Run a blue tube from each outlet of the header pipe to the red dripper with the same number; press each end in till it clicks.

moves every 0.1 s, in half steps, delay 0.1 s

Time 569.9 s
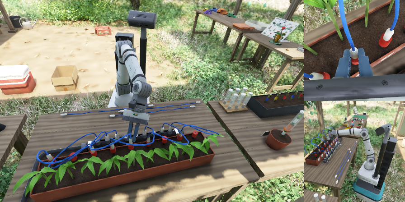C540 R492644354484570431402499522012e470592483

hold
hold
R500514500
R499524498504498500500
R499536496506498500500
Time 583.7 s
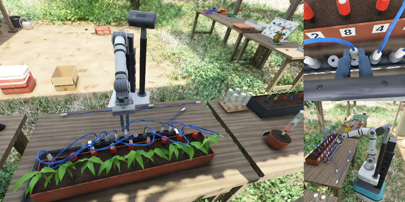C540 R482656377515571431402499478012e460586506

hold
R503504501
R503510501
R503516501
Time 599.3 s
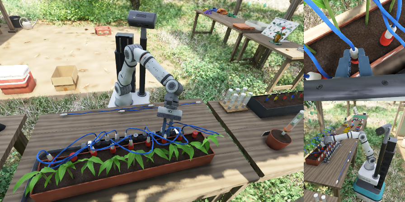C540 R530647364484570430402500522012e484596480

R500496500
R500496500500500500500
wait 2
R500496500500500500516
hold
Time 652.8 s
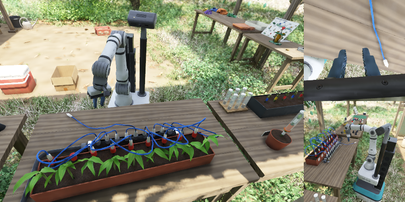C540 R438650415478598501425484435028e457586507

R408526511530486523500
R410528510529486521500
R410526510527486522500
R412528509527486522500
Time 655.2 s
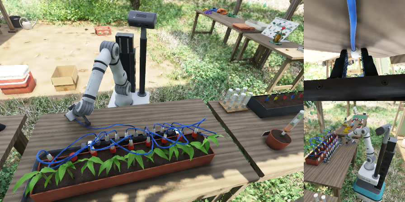C540 R389679423434565538450500413023e448593479

R498506501500500500477
hold
hold
hold
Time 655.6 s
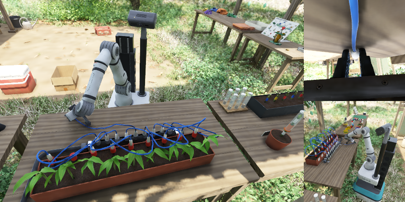C540 R390679423434565538450500413013e448593479

hold
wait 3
R497496497
R497486497
R504470499497500499500
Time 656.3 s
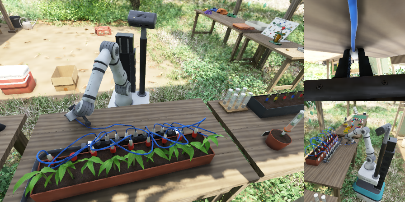C540 R389678423434565538450500413013e448593479

R514456497497500497500
R524442491495502493500
R535432485491502488500
R550428479486504484500
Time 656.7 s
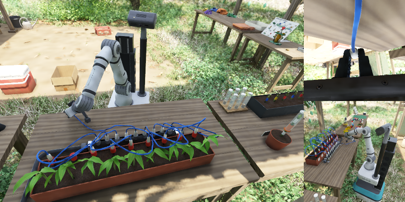C540 R393668421437569536450499414013e451590485

R561426475483504483500
R566426471483504478500
R571428472481506477500
R572428471481506477500
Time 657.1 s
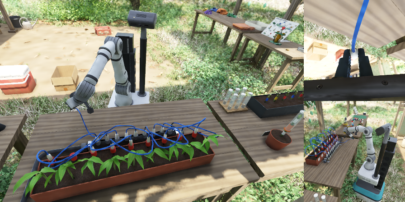C540 R404654416446579529447496415013e453589489

R574426469481504477500
R571426467481506477500
R572426469481506477500
R572428469481506477500
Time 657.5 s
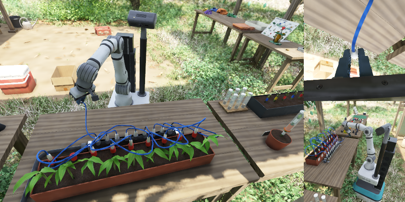C540 R422636409464591518442493419013e455588491

R571428467479504478500
R566432459479504478500
R560436450478504476500
R551444436478506476500
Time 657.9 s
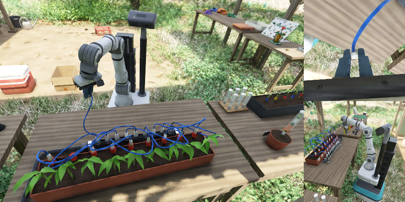C540 R437620400480598504438490422013e456590486

R543450426478506476500
R533462415478506476500
R527474411478506476500
R524486414478504476500
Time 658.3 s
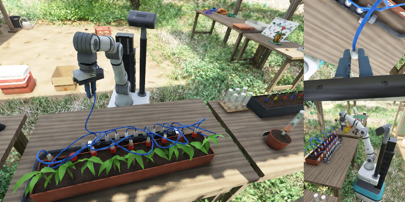C540 R445611386495599491433490426013e455594475

R522496421480504475500
R520500428480506475500
R517506432480506475500
R505508434478506476500
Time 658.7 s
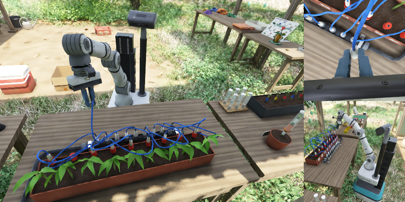C540 R451609367514596474428492431013e451601461

R491510435478506476500
R473518433481506477500
R459524434481504477500
R446536439480504480500
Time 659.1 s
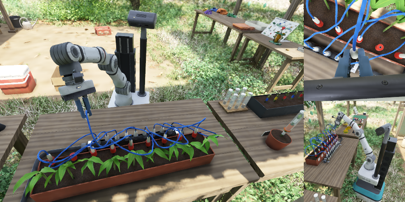C540 R448612353529587460424495435013e446605457

R440544448480504480500
R444556459483504483500
R455566470486504486500
R472566481490504489500
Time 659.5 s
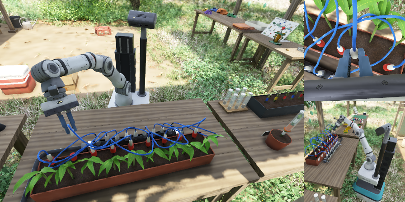C540 R436623342539576448422498437013e439605459

R482564485493502492500
R493554488496502495500
R501542491
R506530493
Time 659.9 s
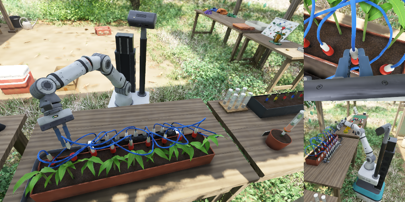C540 R432635339543571444421499439013e438604460

R505520496
hold
R500500500
hold
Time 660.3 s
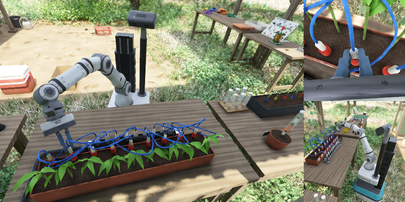C540 R433640339542571444421499439013e439604460

hold
hold
hold
hold
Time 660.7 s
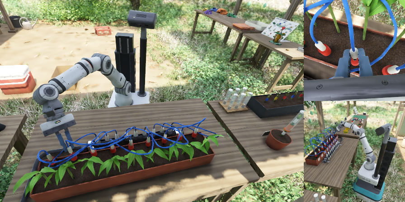C540 R433640338542571444421499439013e439605460

hold
R501506502
R501514502
R501518502
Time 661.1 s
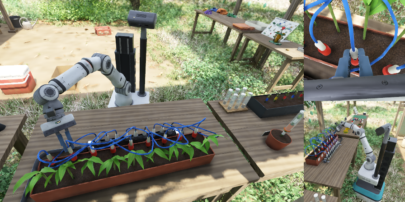C540 R433641339542571444421499439013e439604460

R501518502
R500514500
R500510500
R500508500
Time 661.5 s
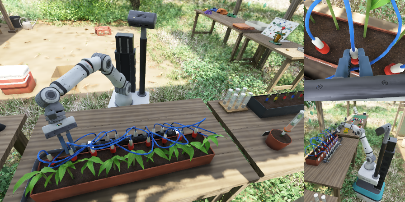C540 R433644339542571443421499439013e439604460

hold
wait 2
R501516497503500501500
R501526497503500503500
R503538497505500502500
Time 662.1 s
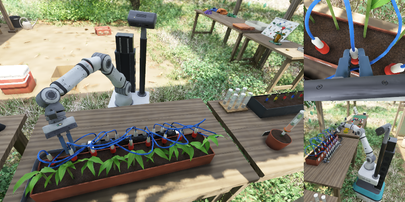C540 R433644339542571443420498439013e439604461

R502546495508500504500
R502550495
hold
R502548493
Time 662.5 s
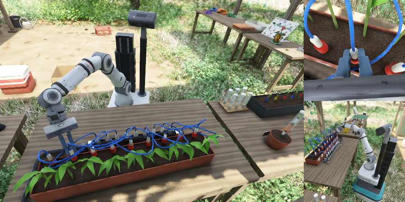C540 R434645339541570442420497440013e439604461

R502540495
R502530495507498502500
R501518497506498500500
R499508498504498499500
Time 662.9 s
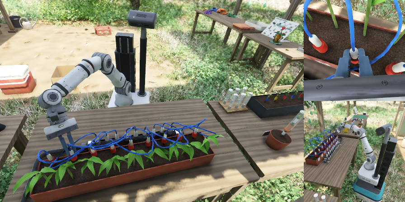C540 R433646339541571443420497440013e439604461

R500498500501500497500
R498496501
R500496500500500500500
hold
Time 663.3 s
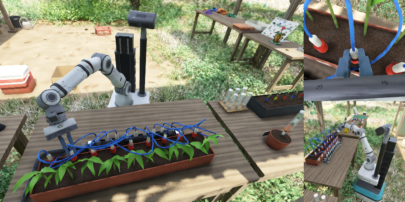C540 R433646339543571444421499439013e439604460

hold
R500496500500500500515
hold
hold
hold
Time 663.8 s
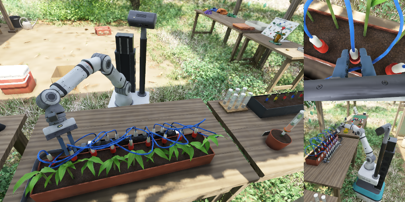C540 R433646339542571444421499439027e439604460

hold
hold
R496494506
R490484514
R484472525
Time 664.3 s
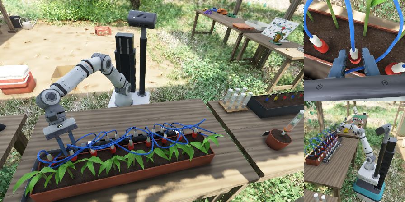C540 R433645339543571444421499439028e439604461

R480462537
R474452552
R470444562
R470442569
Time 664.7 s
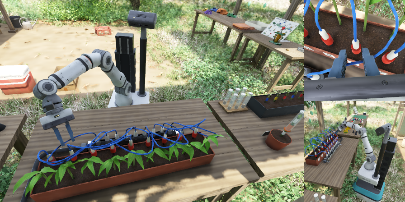C540 R429638347542571444421499439028e439600467

R473444572
R476448573
R478454574
R481460575
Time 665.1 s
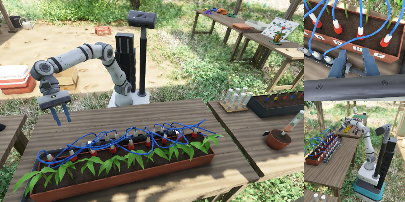C540 R422624364543571444421499439028e440593482

R483464575
R486470565
R488474554
R491482540
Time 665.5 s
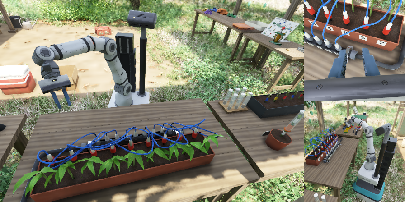C540 R419617378543571443421499439028e442590490

R494490525
R498496511
hold
hold
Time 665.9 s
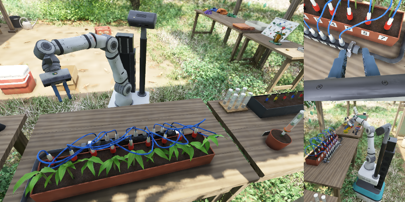C540 R417614384543571444421499439028e444589494

R513502501
R529504504500498500500
R552504508501496502500
R568508511501494504500
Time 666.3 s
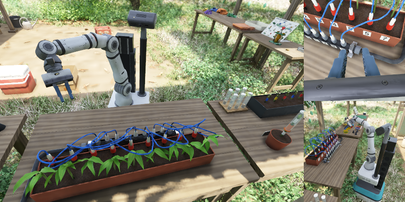C540 R421615384543571444421499439028e445588495

R590510514503492503500
R602512516503492501500
R607512518503492503500
R607512518503492503500
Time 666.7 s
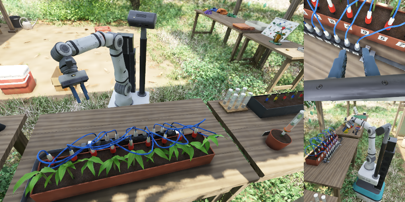C540 R442618387544573448425498434028e453586504

R608514516503490503500
R606514516503490503500
R607512518503492503500
R607512518503492501500
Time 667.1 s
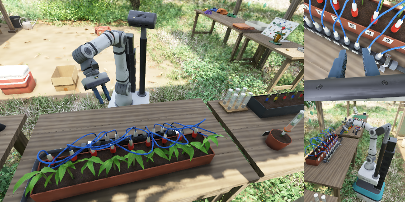C540 R465621391545576453429498429028e457585511

R606514516503492501500
R606514514503490503500
R608514516503490503500
R607514514503492501500
